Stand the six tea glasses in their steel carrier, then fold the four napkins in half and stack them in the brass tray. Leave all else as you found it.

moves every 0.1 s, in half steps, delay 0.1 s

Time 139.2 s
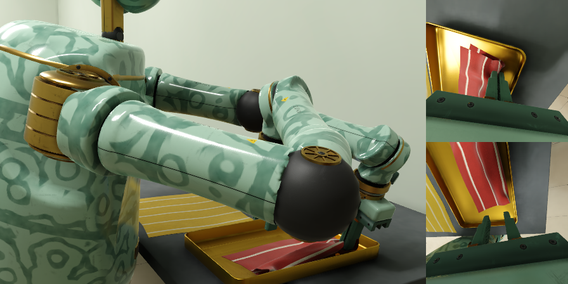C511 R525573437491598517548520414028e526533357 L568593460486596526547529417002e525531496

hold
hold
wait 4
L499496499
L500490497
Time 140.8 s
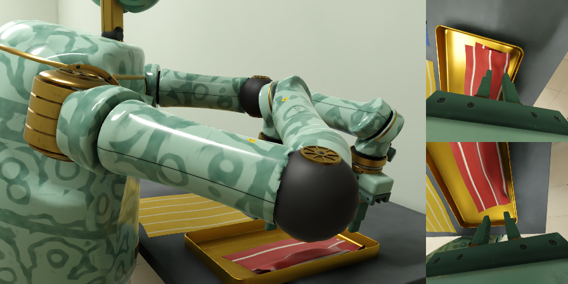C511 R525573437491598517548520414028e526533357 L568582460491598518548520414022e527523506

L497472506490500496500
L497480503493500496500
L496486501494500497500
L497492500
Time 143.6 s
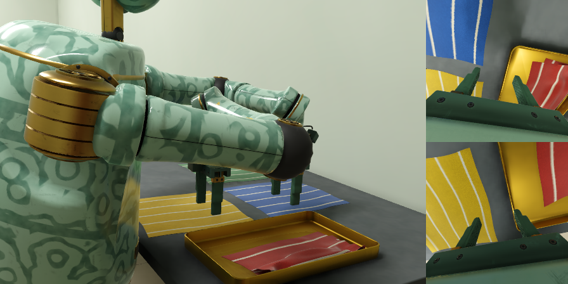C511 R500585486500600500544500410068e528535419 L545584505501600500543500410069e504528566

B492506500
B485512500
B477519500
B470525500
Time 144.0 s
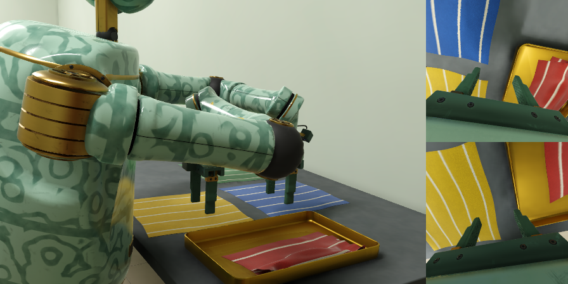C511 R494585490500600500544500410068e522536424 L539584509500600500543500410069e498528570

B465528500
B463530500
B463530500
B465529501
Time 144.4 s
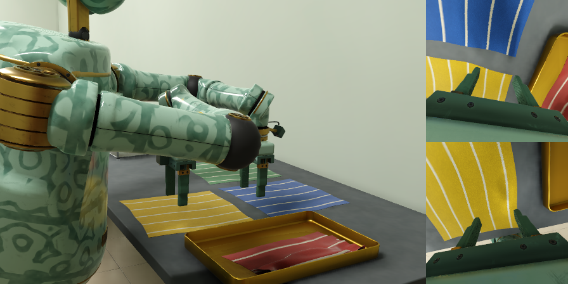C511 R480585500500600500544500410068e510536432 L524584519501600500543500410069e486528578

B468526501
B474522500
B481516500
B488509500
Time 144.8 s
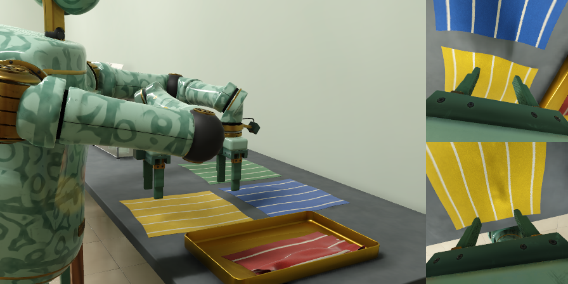C511 R466585510500600500544500410068e495536443 L511583529501600500543500410069e471528589

hold
hold
hold
hold
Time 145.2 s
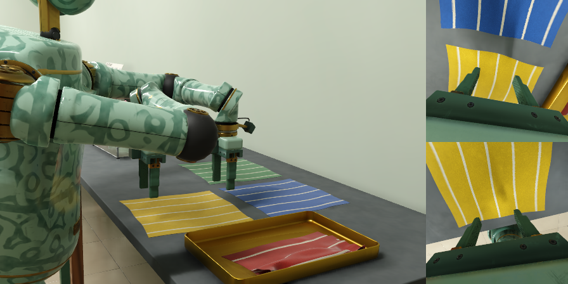C511 R464585511500600500544500410068e492536445 L509584530501600500543500410069e468528591

hold
hold
hold
R500510500 L497508500
R499520501 L496520501
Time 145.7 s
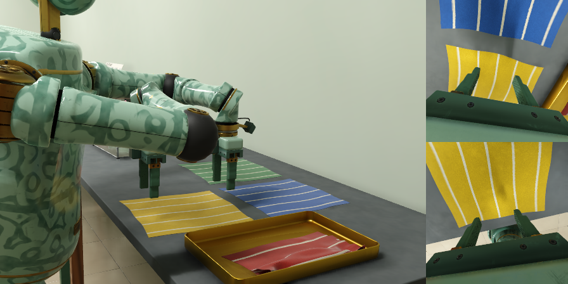C511 R464585511500600500544500410068e492536445 L509584530501600500544500410069e468528591

R500532503 L496534501
R499540504 L496540501499500499500
R500542503499500499500 L496540501
R500534503 L496534501497498500500
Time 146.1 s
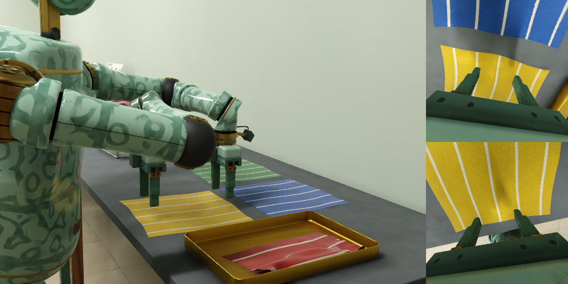C511 R464592512500600500544500410068e491539445 L508590530501600500544500410069e467532591

R499524501 L496524501
R499516501 L497516500500500500500
R499510501
L500502500
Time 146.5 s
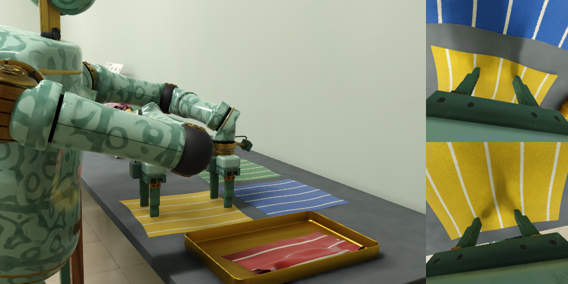C511 R464598512500600499544499410068e490543445 L508596531500600499544499410069e466536591

hold
R499498499
hold
R499500499 L499502499
R500504500 L499504499
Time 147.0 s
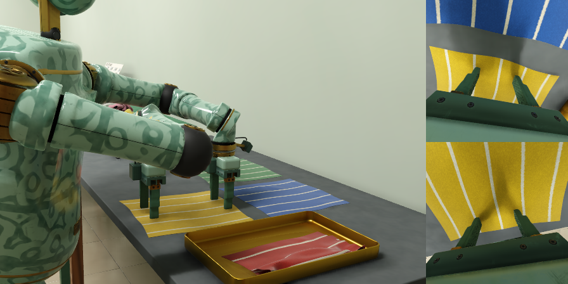C511 R464598512500600499544499410068e490543445 L508596531501600499544499410069e466536591

R500506500 L497506500
R500506500 L499506501
R499504499 L500506500
R499504499 L500506500
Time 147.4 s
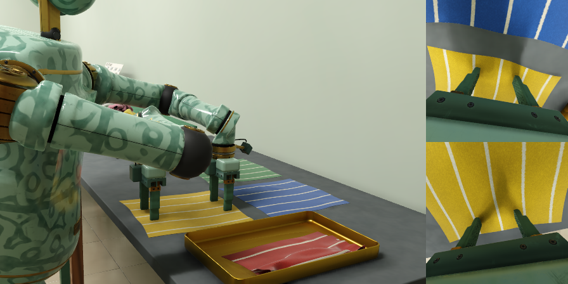C511 R464599512500600499544499410068e490544445 L508598531501600499544499410069e466537591

R500506500
R500508500
hold
R500506500
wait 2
R500506500500500500496 L500506500500500500496
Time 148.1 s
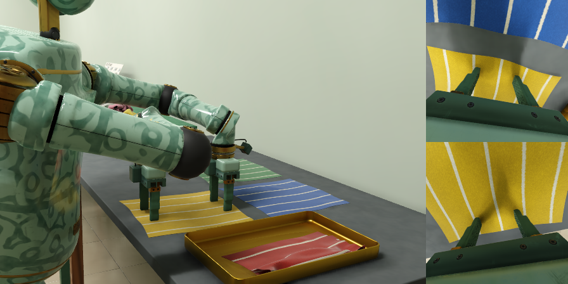C511 R464599512500600500544499410068e490544445 L508598531501600499544499410069e466537591

hold
R500504500500500500496 L500506500500500500496
hold
R500506500500500500496 L500504500500500500496
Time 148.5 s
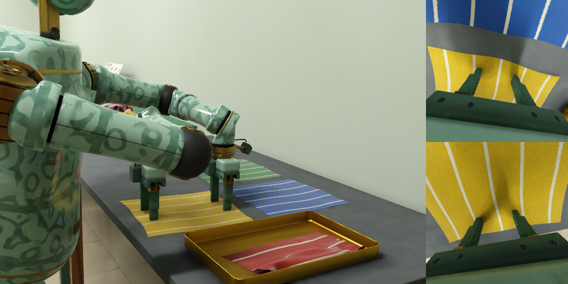C511 R464599512500600500544499410062e490544445 L508598531501600499544499410062e466537591

hold
R500504500500500500496 L500506500500500500496
hold
R500506500500500500496 L499506501500500500496
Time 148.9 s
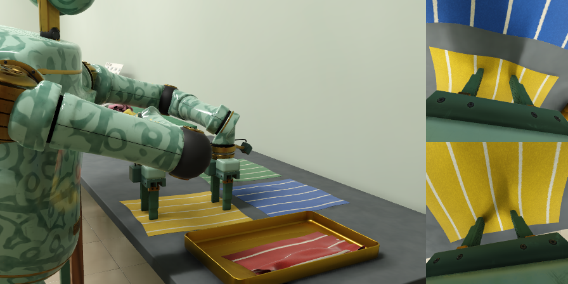C511 R464599512500600500544499410055e490544445 L508598531501600499544499410055e466537591

hold
R500506500500500500496 L499506501499500501496
hold
R500504500500500500496 L499506499500500500496
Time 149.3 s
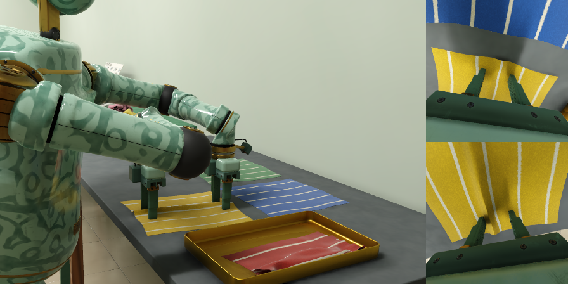C511 R464599512500600500544499410048e490544445 L508598531501600499544498410048e466537591

hold
R500506500500500500496 L499506499500500500496
hold
R499506499500500500496 L499506499499500501496
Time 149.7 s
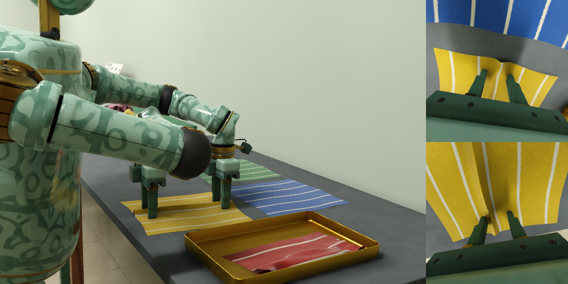C511 R464599512500600500544499410041e490544445 L508598531501600499544499410041e466537591

hold
R500504500499500501496 L500506500500500500496
hold
R500506500500500500496 L500506500500500500496
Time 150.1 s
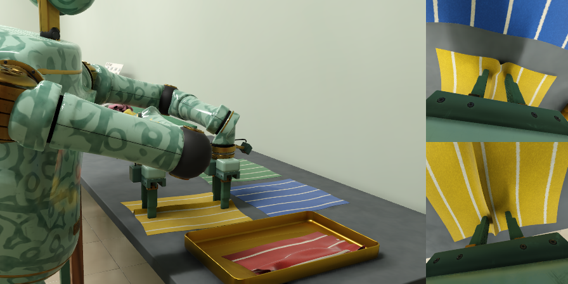C511 R464599512500600499544499410034e490544445 L508598531501600499544499410034e466537591

hold
R499506499500500500496 L497506500500500500496
hold
R500506500500500500496 L497506500499500501496
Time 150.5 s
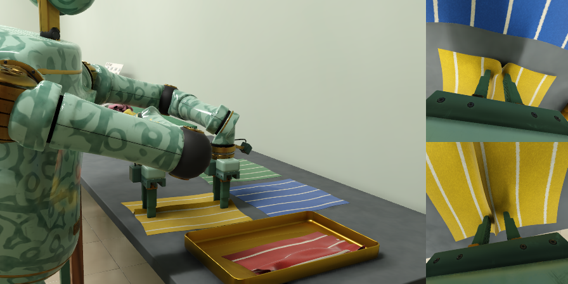C511 R464599512500600500544500410027e490544445 L508598531501600499544499410028e466537591

hold
R500504500500500500496 L500506500500500500496
hold
R500506500500500500496 L499506499499500501496
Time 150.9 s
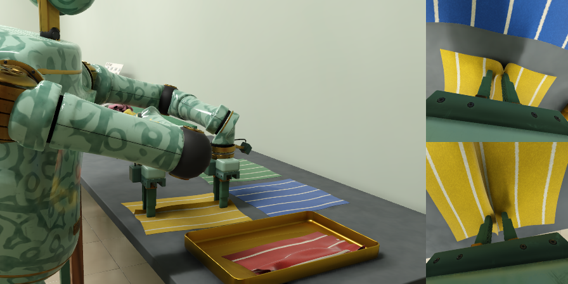C511 R464599512500600500544499410021e490544445 L508598531501600499544499410021e466537591

hold
R500506500500500500496 L499506499500500500496
hold
R500506497500500500496 L499506499500502500496
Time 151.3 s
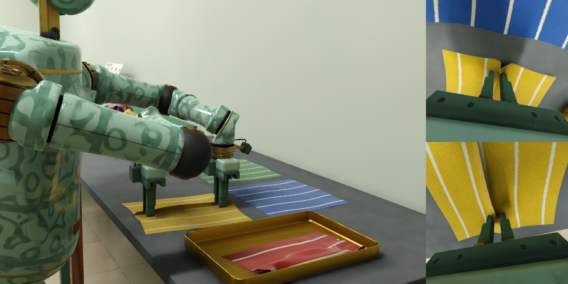C511 R464599512500600500544499410014e490544445 L508598531501600499545499410014e466537591

hold
R500506497499500501497 L500506500499500501497
hold
R500504497499500499497 L499506499500500500497
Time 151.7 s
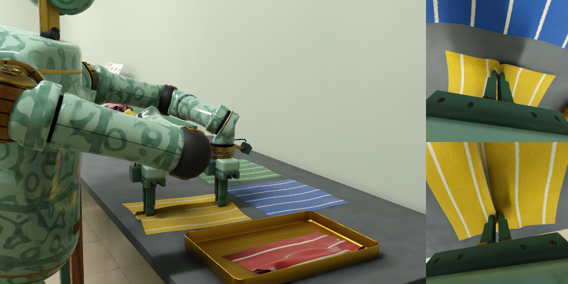C511 R464599512500600500544500410007e490544445 L508598531501600499544498410005e466537591

R500506497
hold
hold
R500506497499500501497
L499506499499500501505
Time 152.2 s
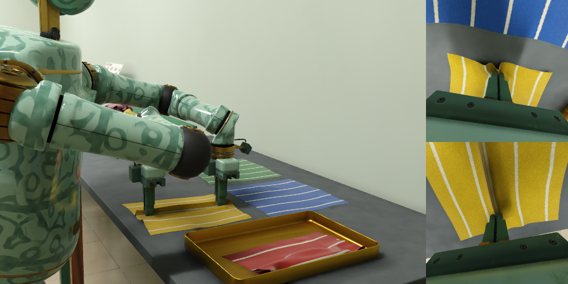C511 R464599512501600500544499410002e490544445 L508598531501600499544498410002e466537591

hold
R501506496500500500505
hold
hold
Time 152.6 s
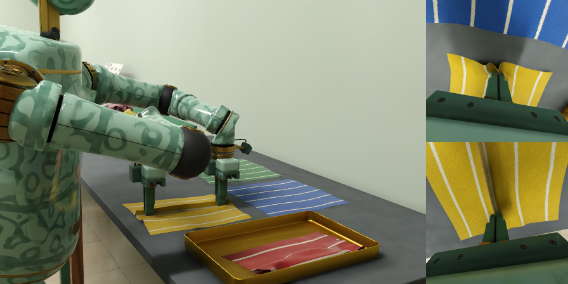C511 R464599512500600500544500410002e490544445 L508598531501600498544498410002e466537591

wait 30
R501496496 L500498500501498501500
R501484496 L500486500
R500468497499498499500 L500470500
R497458497 L500458500
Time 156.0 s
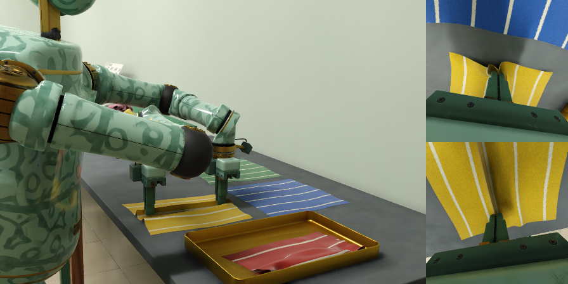C511 R465598512500600500544500410002e490543445 L508597531500600499544499410002e466536591

R497454497500498500500 L499454501500498500500
R500454497 L500454500
R500454497499498501500 L500454500501498501500
R499452499 L500454500
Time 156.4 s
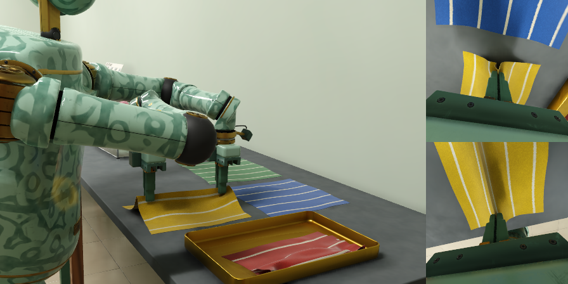C511 R465589511501600500545499411002e492537445 L508587531501600499545499411002e467531592

R497454497 L500454500500498500500
R499454496500498500500 L500454500500498500500
R499454496 L501454501
R499454496 L501456501501498501500
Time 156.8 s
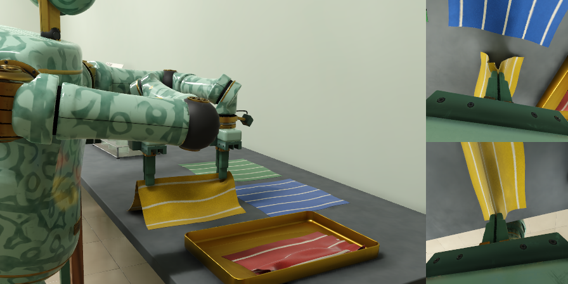C511 R465579511501600499546499411002e493530445 L508578531500600499546499411002e467525592

R499454499499498501500 L500456503
R499454499 L501456501501498499500
R499460499500498500500 L501460501501498499500
R499466496e500486500 L500466500
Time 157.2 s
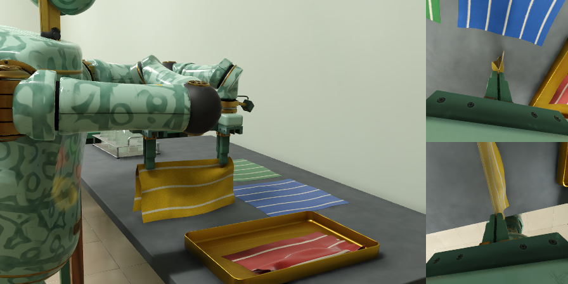C511 R465567511500600499547499412002e493521446 L508567531500600500547500412002e468517592

R499474496 L501474501
R497484497 L501482501
R497492500
hold
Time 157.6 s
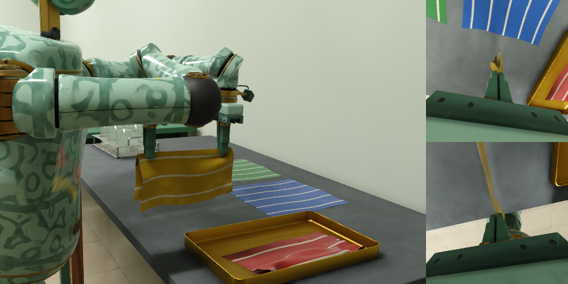C511 R465563510501600499547499412002e493520446 L508562531499600500548500412002e468515592

hold
R499500499
hold
hold
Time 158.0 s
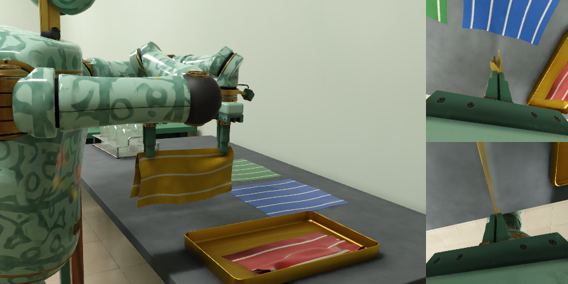C511 R465562511501600499547499412002e493520446 L508562531499600500548500412002e468515592

hold
hold
hold
hold
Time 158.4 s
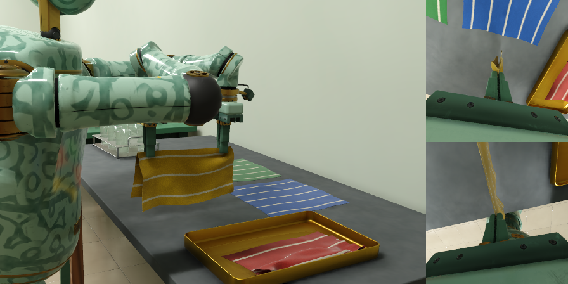C511 R465562511501600499547499412002e493519446 L508562531499600500548500412002e468515592

hold
hold
hold
hold
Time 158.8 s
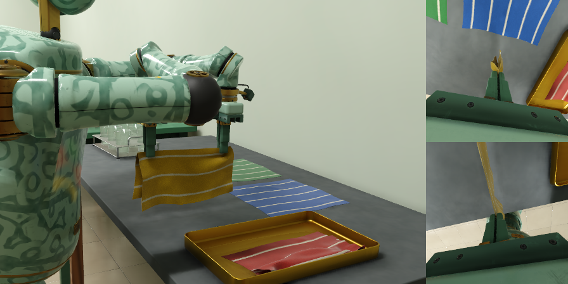C511 R465562511501600499547499412002e493519446 L508562531499600500548500412002e468515592

hold
hold
hold
hold
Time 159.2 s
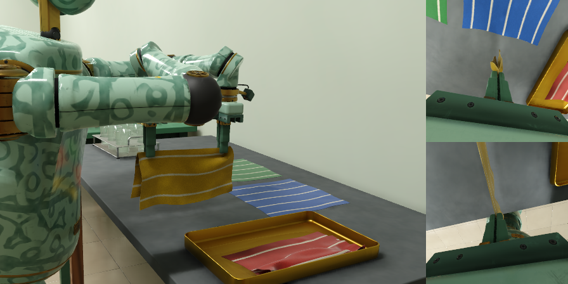C511 R465562511501600499547499412002e493519446 L508562531499600500548500412002e468515592

hold
hold
hold
hold
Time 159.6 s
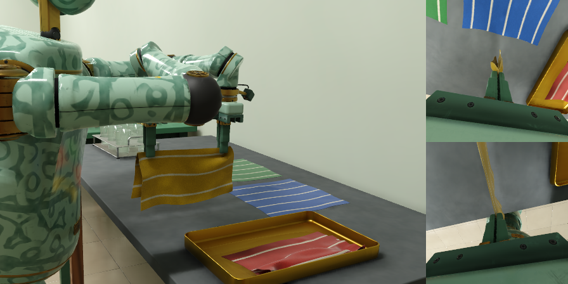C511 R465562511501600499547499412002e493520446 L508562531499600500548500412002e468515592

hold
hold
B502498500
B505495500
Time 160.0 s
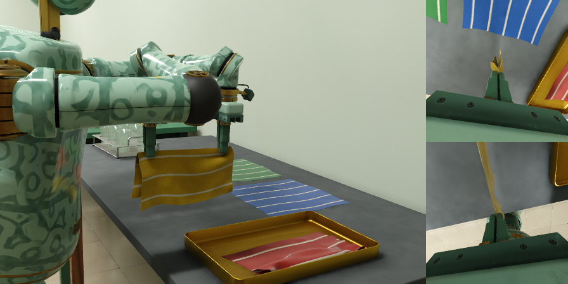C511 R465562511501600499547499412002e493520446 L508562531499600500548500412002e468515592

B508493500
B511490500
B514487500
B517484500
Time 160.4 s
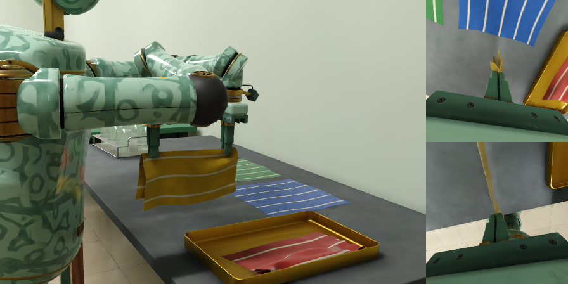C511 R468562508501600499547499412002e497520443 L511562529499600500548500412002e471515589

B519483500
B521481500
B522480499
B523479499
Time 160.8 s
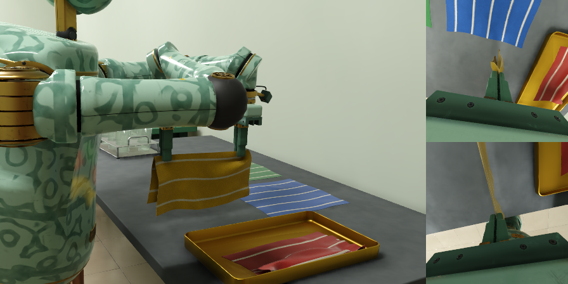C511 R477562501501600499547499412002e505520436 L519562522499600500548500412002e479515582

B524478500
B524478500
B523479500
B521480499
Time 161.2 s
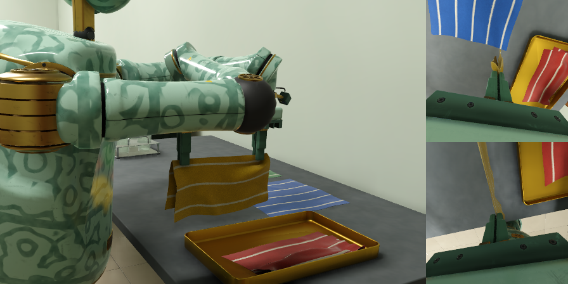C511 R489562491501600499547499412002e518520426 L532562512499600500547500412002e493515572

B520482500
B519484500
B516485500
B513487500
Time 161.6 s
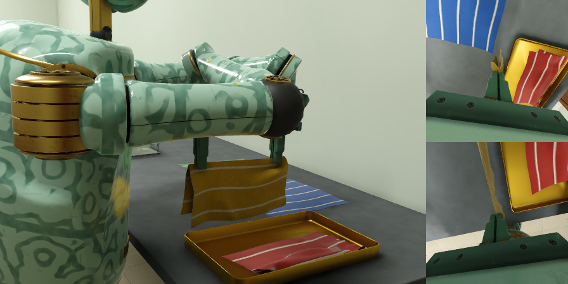C511 R497562485501600499547499412002e525519420 L540562506499600500547500412002e500515566

B511490500
B508493500
hold
hold
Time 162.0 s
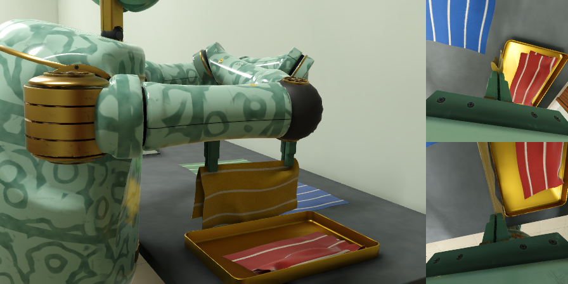C511 R502562481501600499547499412002e530520416 L545562502499600500547501412002e505515562

hold
hold
hold
hold
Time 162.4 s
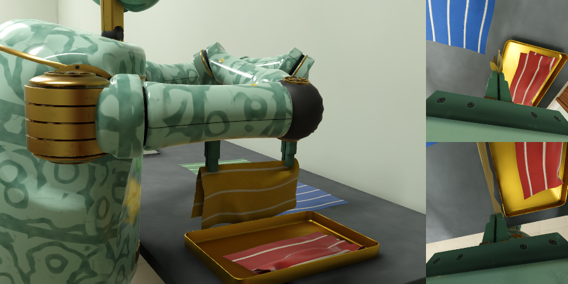C511 R502562481501600499547499412002e530519416 L545562502499600500547500412002e505515562

hold
R499500499 L499498499500500500500
hold
R501502496 L503502497
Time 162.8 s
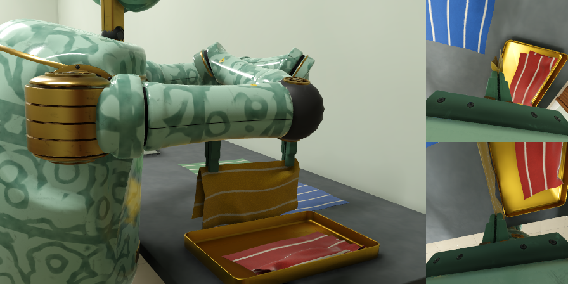C511 R502562481501600499547499412002e530519416 L545562502499600500547500412002e505514562

R504504490 L506506491
R508508480503500500500 L510510484503500500500
R514512472504498501500 L514512474503498500500
R520514466503498503500 L517514469503498500500
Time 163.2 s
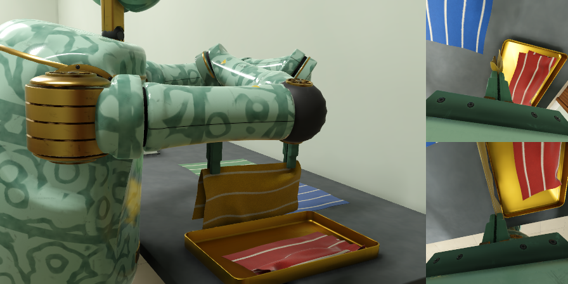C511 R503563479501600500547500412002e531520413 L546563500499600501547501412002e507515560

R520514463503498503500 L520514469503498500500
R518514465 L518514470503498500500
R517516466503498503500 L517516469503500500500
R517516466506498503500 L517516469506500500500
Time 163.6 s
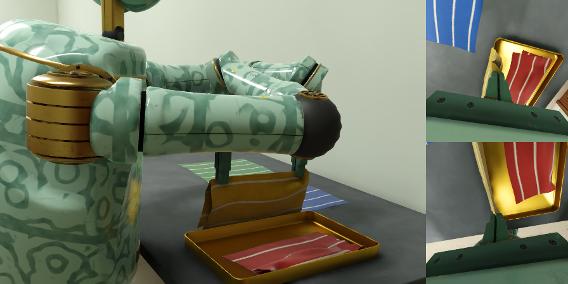C511 R508566471499600503548503413002e534524404 L550567493498600503549503413002e512516554

R518516467507500504500 L518516470507498501500
R518516467507500504500 L518514470509498503500
R515516467509500506500 L515516470510500504500
R515518467510500504500 L517516469510502504500
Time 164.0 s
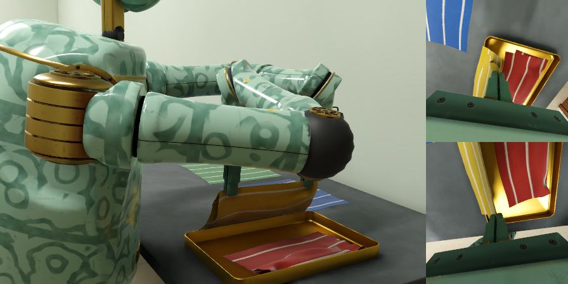C511 R512571464496600508549509413002e535530390 L554571486495600508549510413002e519517542

R515518467511500506500 L517516469510500504500
R515520470510500507500 L517516472511500506500
R515520470510500507500 L517518472511500506500
R514522472511500506500 L515520473510500504500
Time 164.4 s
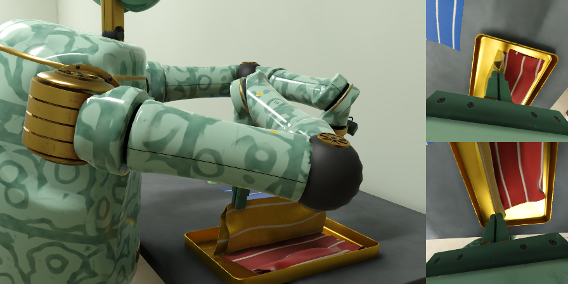C511 R515574458492598515548517414002e534535380 L557574480491598515548518414002e523517533

R514524472511500506500 L515520473510500504500
R513526473510500507500 L514520474513500504500
R513526473510500507500 L514520474513500504500
R513526473511500506500 L514522474510500504500
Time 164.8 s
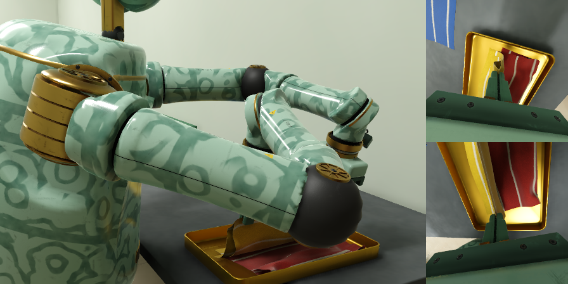C511 R519580451486596524547528416002e530543366 L561579473486596524547528416002e527519518

R514526474511500506500 L514522474511500506500
R514526474510500507500 L514522474513500504500
R513526473510500507500 L517522474511502503500
R511524474510500504500 L514522477509502503500
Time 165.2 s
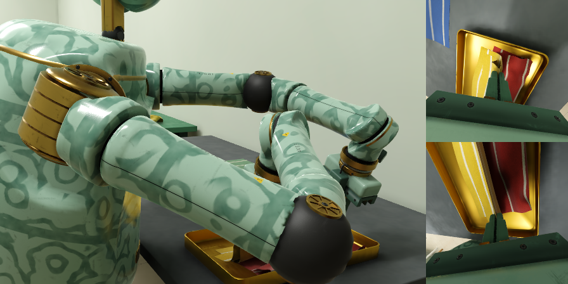C511 R522585446483594531546535418002e526547358 L564584468482593531546536419002e528522507

R508520480507500504500 L511520480507500504500
R507516484506500503500 L510514484507500501500
R506512489506500503500 L506510489506500500500
R501506493 L504506493503500500500
